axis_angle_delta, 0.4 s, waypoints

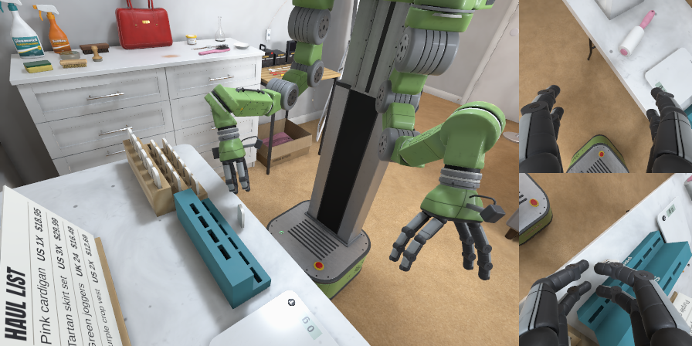R 532 21 97, 11 50 -86, 62 64 45, 8, tips 18 -31 147, 18 -7 134, -18 -7 135, -18 -31 147. L 421 490 187, 36 31 -88, 74 -67 8, 126, tips 18 74 147, 18 -74 147, -18 -74 147, -18 74 147. Base. Camera 895 496 611, -54 -59 -60, -77 64 6

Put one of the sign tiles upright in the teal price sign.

right position: 0.0 0.7 0.6; rotation: -0.40 -0.41 0.82 25.9; thumb: 0.0 0.0 0.0; index: 0.0 0.0 0.0; middle: 0.0 0.0 0.0; ring: 0.0 -0.1 0.0
left position: 0.0 0.0 0.0
base: 0.0 0.0 0.0
